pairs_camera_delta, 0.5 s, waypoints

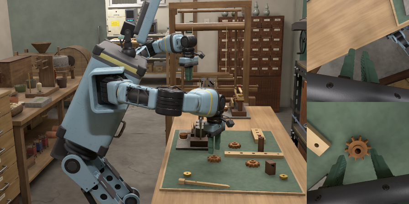R 261 201 1694, 2 97 24, -60 21 -78, 47. L 202 -135 2241, 2 97 23, -74 17 -65, 14. Base. Camera 671, -3 -97 -24

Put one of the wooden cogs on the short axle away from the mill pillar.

R: position x=+1 y=+26 z=+6 rotation rx=-0.4 ry=+0.1 rz=-0.3 | L: position x=+1 y=+0 z=+1 rotation rx=+0.3 ry=-0.1 rz=-0.4 | base forward=+0 left=+0 turn_left=+0.0
